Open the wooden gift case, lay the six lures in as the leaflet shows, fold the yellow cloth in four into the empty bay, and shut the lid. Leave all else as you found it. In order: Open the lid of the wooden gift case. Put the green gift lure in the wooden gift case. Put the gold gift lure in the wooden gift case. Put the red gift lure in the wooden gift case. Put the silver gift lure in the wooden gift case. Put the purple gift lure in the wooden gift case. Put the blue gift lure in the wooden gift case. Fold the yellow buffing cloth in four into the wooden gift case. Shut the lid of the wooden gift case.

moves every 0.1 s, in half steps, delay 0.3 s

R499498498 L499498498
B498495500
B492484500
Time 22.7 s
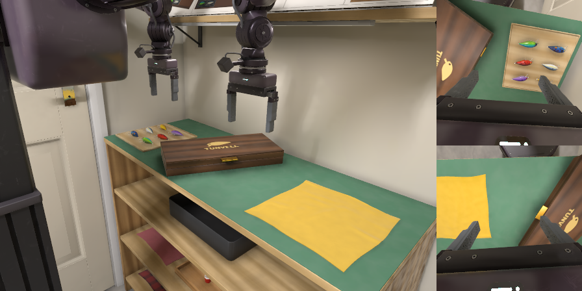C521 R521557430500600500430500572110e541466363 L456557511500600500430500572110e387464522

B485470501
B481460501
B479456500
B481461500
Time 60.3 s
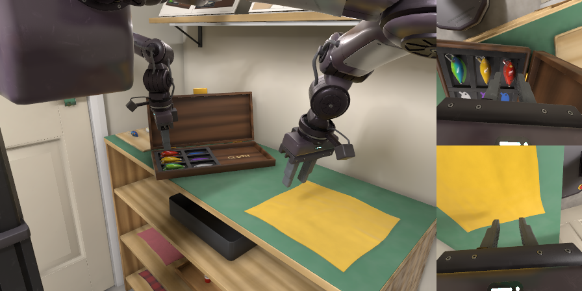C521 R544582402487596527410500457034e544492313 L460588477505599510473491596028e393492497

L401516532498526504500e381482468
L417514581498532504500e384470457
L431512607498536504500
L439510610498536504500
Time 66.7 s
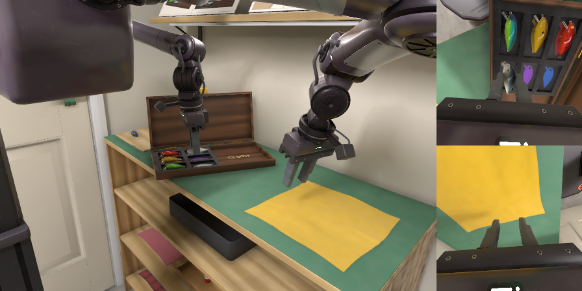C521 R544582402487596527410500457034e544492313 L487588460508600502474500596019e421495493

hold
L497516500
L497530500500500500509
L497526500
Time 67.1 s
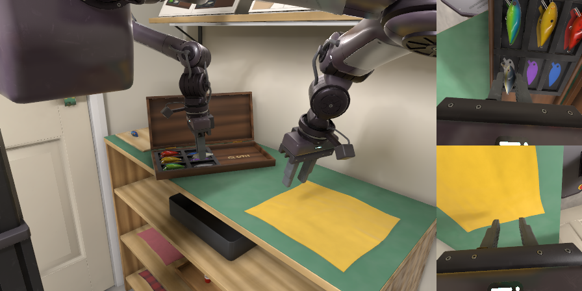C521 R544582402487596527410500457034e544492313 L490591460508600502474500597019e423496492

L498512501
L497504500
hold
hold
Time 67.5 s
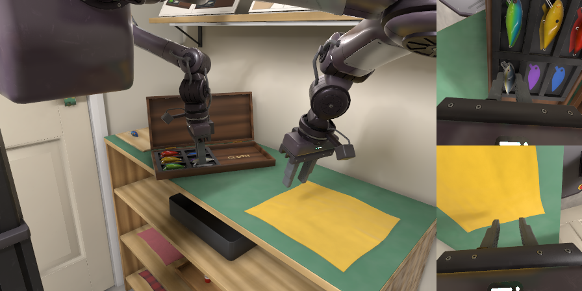C521 R544582402487596527410500457034e544492313 L490596460508600502474500596019e423499491

hold
hold
L490462501
L476430500
L438442495
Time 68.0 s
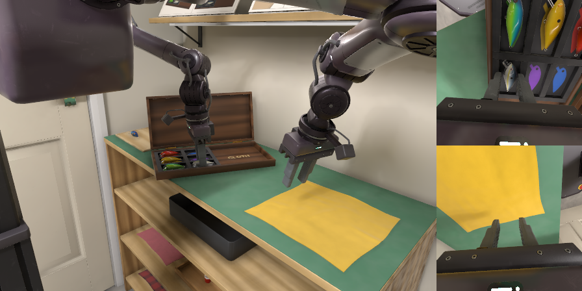C521 R544582401487596527410500457034e544492313 L490596460508600502474500597028e423499491

L400472491e426482524
L380492489e409490520
L379502490e403494512
L377506495
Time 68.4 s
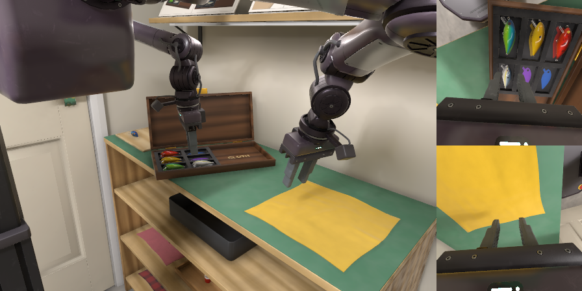C521 R544582402487596527410500457034e544492313 L480586459508600502474500597028e417495494

L381506502500504500500
L387508525498508501500
L398510550498512501500
L413510574500518500500
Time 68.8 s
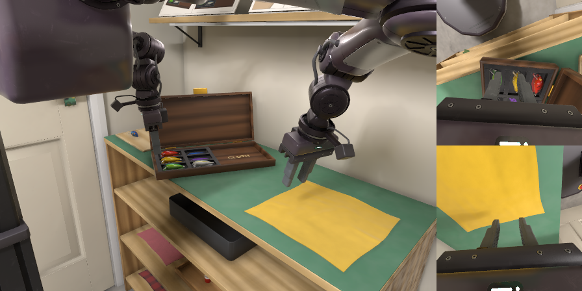C521 R544582402487596527410500457034e544492313 L453586458509600502474500597028e394493497

L427510594500522500500
L438510603500522500500
L445510605501524502500
L451510605501526502500
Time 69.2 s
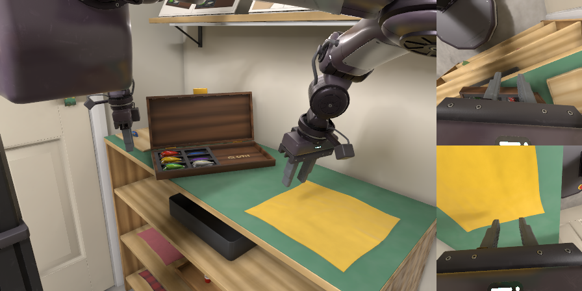C521 R544581402487596527410500457034e544492313 L432588471509600501485501599028e365487490

L460508608502526499509
L494504607502530499500
L533498603500532500500e557508538
L571492586500532500500e584508549
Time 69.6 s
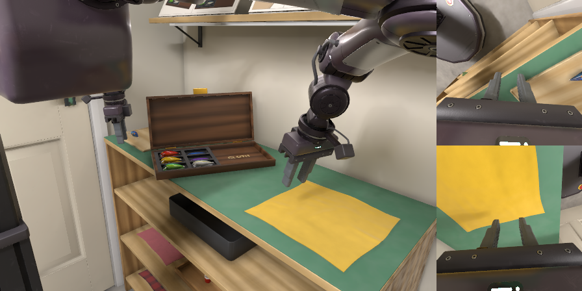C521 R544582402487596527410500457034e544492313 L421591495508600499504501600028e353483484

L594488570502530499500e596508547
L602488558502528499500
L601486556502528499500
L601486556502528499500
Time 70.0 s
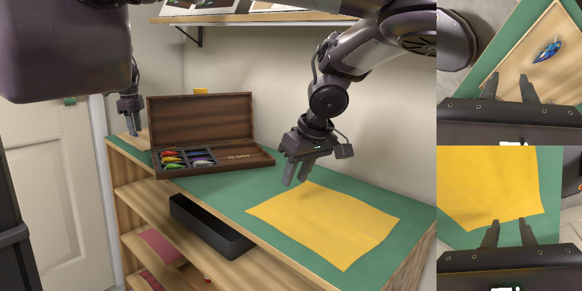C521 R544582402487596526410500457034e544492313 L433590518509600496530501595037e368485492

L595490556502526499500
L573502543502518499500
L547512528502512499500
L520510512
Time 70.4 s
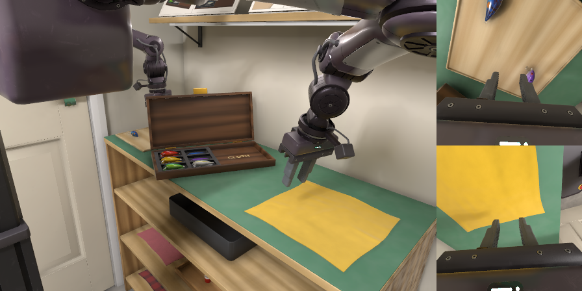C521 R544581402487596527410500457034e544492313 L453588530509599495548500588037e386487497

L503502503
hold
hold
L496524501500498500500
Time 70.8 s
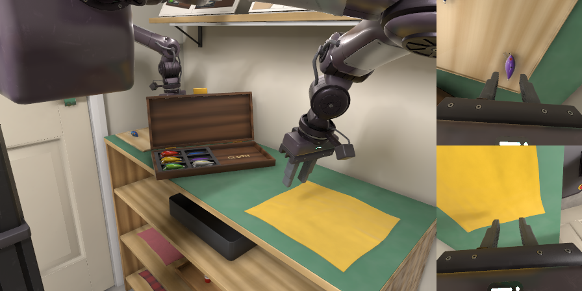C521 R544582402487596527410500457034e544492313 L463590535509599494555500584037e402489498

L494544502500494500497
L494542500
L497528500
L497512500
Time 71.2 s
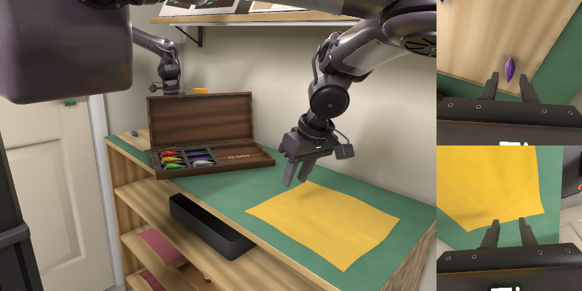C521 R544582402487596527410500457034e544492313 L462595536509599494553500585037e404492497

L497502497
L497498497501500502497
hold
L499498498500500500497
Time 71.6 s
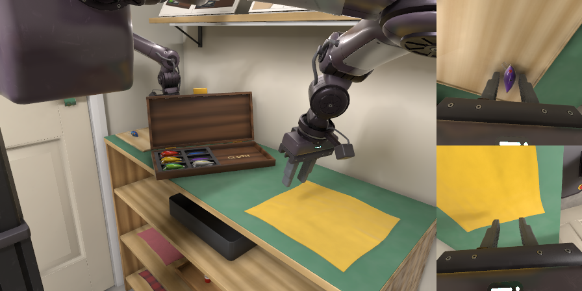C521 R544582402487596527410500457034e544492313 L462599536509599495552500585034e405494497

hold
L499498498500500500497
hold
L497496497500500500497
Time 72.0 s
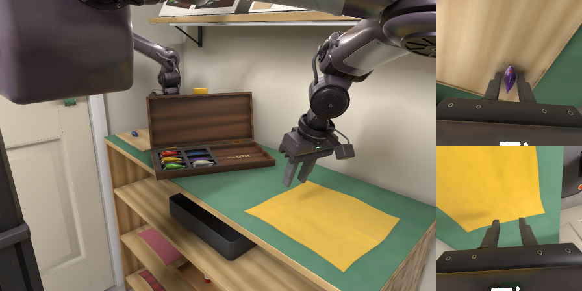C521 R544582402487596527410500457034e544492313 L462599536509599495552500585028e405494496

hold
L499498498500500500497
L499494498
L492462494500498500497e485476505
